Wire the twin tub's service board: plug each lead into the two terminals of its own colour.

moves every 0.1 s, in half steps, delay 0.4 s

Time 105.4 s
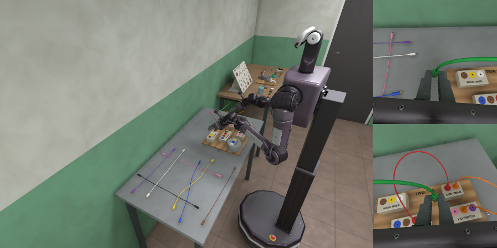C534 R588716623443568546563500577011e708689587 L537716560443568546563500578011e617696462

B493455492
B494460493
B495465494
B495469495
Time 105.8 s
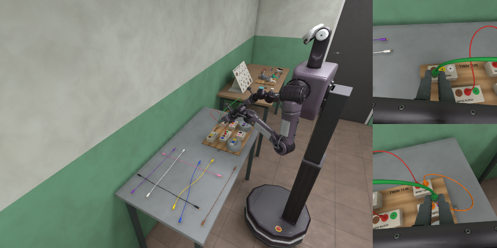C534 R610716640445568548565500576011e728689601 L556716579445568548565500576011e634696478

B496474496
B497480497
B498486497
B498491498
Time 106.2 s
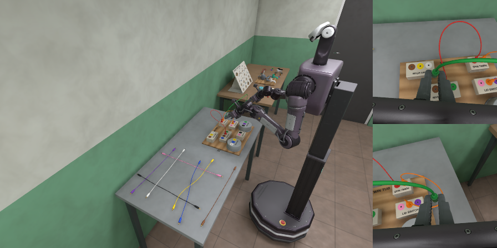C534 R623716651445568549567500574011e739689609 L568716591446568549567500574011e643696488

hold
hold
hold
hold
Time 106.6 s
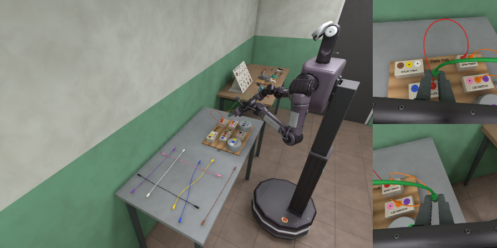C534 R631716657446568549568500574011e748689615 L576716597446568549568500574011e651696495

hold
hold
R476496487496494496500 L508500506499496499500
R444494474492488489500 L515508513496492496500
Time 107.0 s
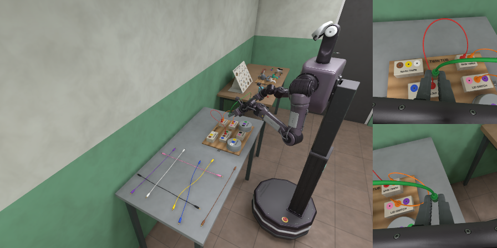C534 R630716657446568550568500574011e748689615 L575716597446568549567500574011e651696495

R411494463486482480500 L514528523494488491500
R396494456483476477500 L508552531493484490500
R406492458485478481500 L500574534492482489500
R431492467489484486500 L492586532493482490500
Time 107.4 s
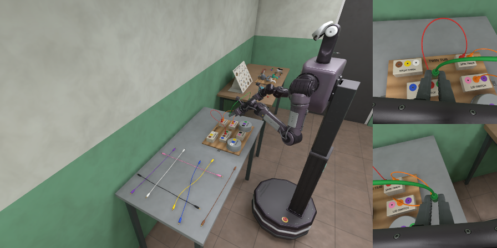C534 R625716655447572545564500576011e741692614 L577717599446570547565500576011e648696496

R468494481494492491500 L493590521494486491500
L496590510497490494500
L499586501
L501576499
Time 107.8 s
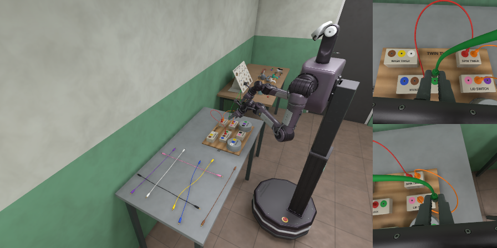C534 R606715647452583530553500585011e720694608 L577730605446576537556500583011e643696504

L501552499500500500500
R499500499 L501526499
L500508497
hold
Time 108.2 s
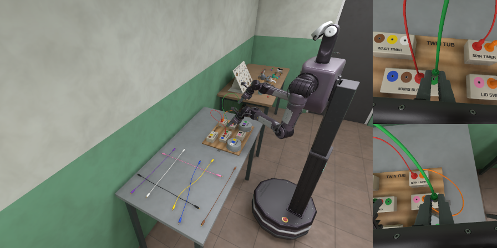C534 R604714646454584528551500586011e713694608 L576751608447578532551500586011e646696513

hold
hold
hold
hold
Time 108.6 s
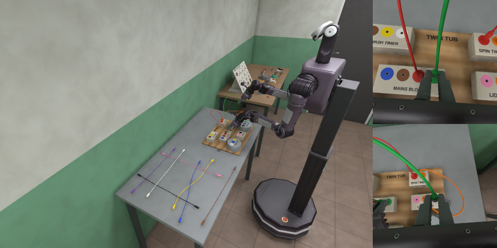C534 R604715646454584528551500586011e713693608 L576755608447579532551500586011e647696514

R503498500 L500500500
hold
R503498500 L501498501
hold
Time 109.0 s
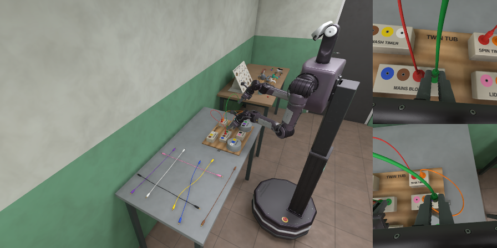C534 R604715646454584528551500586011e713693608 L576755608447579532551500586011e647696513

hold
hold
L503502497
L503508497
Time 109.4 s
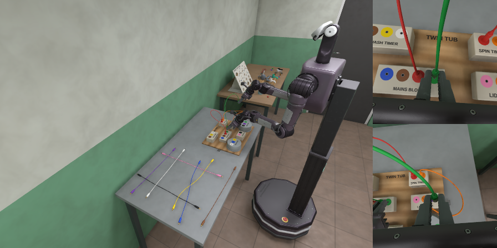C534 R604714646454584528551500586011e713694607 L576755608447579532551500586011e647696514

L503514497
L501516499
L501512499
L501508499
L501506499
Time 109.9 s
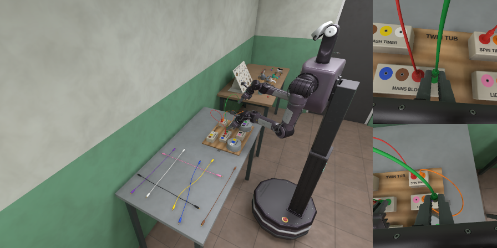C534 R604714646454584528551500586011e713694607 L576757608447579532551500586011e647696514

L501504499500500497500
hold
hold
L503508497
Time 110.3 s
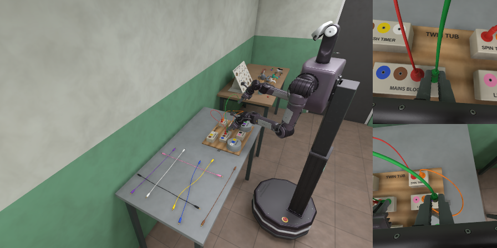C534 R604714646454584528551500586011e713694607 L576759608446578532551500586011e647696514

L503514497
L503520497499500499500
L503524497497500497500
L504528496
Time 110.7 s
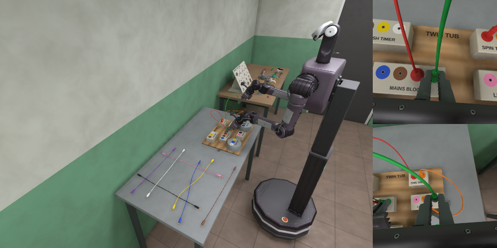C534 R604714646454584528551500586011e713693608 L576759608447579532551499586011e647696515

L503530494496500496500
hold
L504520496
L504514496
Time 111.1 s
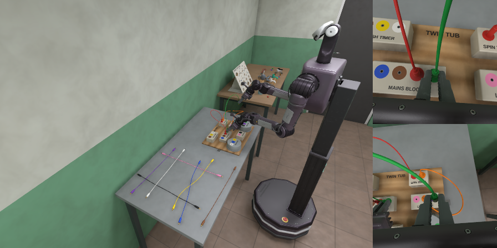C534 R604714646453584528551500586011e713693608 L576760608446578532551500586011e647696515

L503508497497502497500
L503502497
L501496499
L501494499
L501494499500500500500
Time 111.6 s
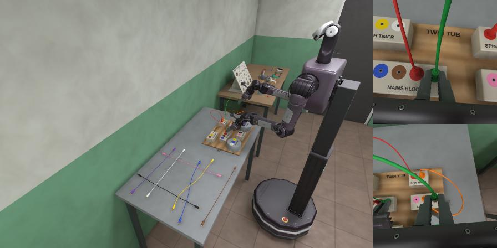C534 R604714646454584528551500586011e713693608 L576761608446578532550500586011e647696516

hold
hold
hold
L501494499501500501510
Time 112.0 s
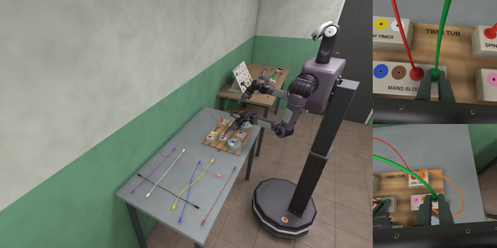C534 R604714646454584528551500586011e713694608 L576761608448579531551500586011e647696515

L501494499501500501508
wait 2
L506500494
L511488492
R504498496 L520470489
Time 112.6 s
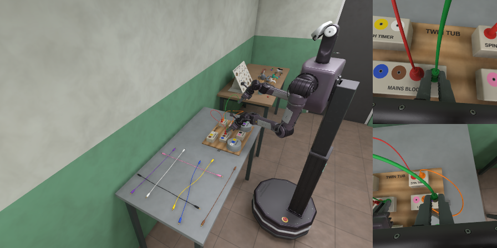C534 R604714646454584528551500586011e713694607 L576761608447579532551500586018e647696515

R526498483501500501500 L529444483
R551500467 L531418481
R580500450501500504500 L524400485
R594506442503500506500 L513390493
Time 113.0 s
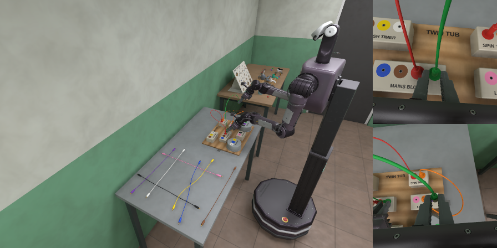C534 R604714646454584528551500586011e714694607 L578758607447579531551500586019e648696513

R578526452503500506500 L504388499
R548546470503500506500 L499394499
R509564494503500506500 L487412490
R483576508504500504500 L475432477
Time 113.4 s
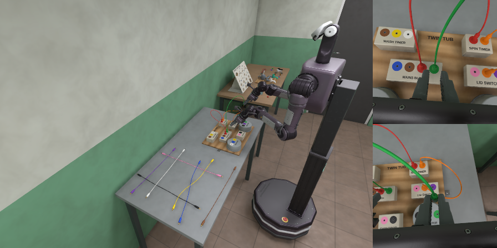C534 R620715636451582529551500586011e732695606 L583737604447579532551500586019e646697507

R477578508 L462462461
R487576504501500501500 L458484451
R499568499 L467496454
R503560497 L476496467
